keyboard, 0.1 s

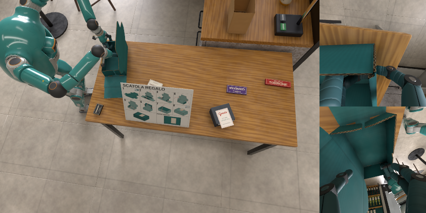R -434 1201 800, -1 88 48, -98 -10 16, 87, tips 0 -55 146, 12 50 147, -12 48 147. L -476 1330 961, 24 97 -3, 9 1 100, 5, tips 0 13 129, 12 -10 130, -12 -8 128. Base. Camera 1364, -8 94 33, 100 8 0

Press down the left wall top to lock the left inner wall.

R> d1 f1 w7 e2 j1 x18 thumb 0 3 0 index 0 -3 -5 middle 0 -5 -6 L> x4 thumb 0 -1 -1 middle 0 -1 1
